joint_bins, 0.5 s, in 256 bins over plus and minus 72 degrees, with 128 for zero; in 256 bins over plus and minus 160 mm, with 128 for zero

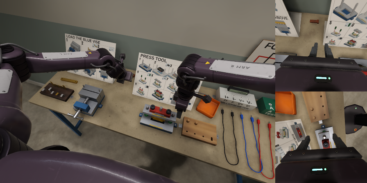R joints 97 12 -118 83 -71 6 79, 507 -82 1041, 2 -14 -99, -99 15 -4, 80. L joints 82 53 -104 94 -43 -26 -58, 616 261 1042, 54 0 -84, 0 -100 0, 23. Torso joints 914. Base. Camera 128 26 1617, 57 19 -80, 32 -95 0

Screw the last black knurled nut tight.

137 138 113 147 136 109 72 185 128 128 128 128 128 128 128 54 128 128 128 128
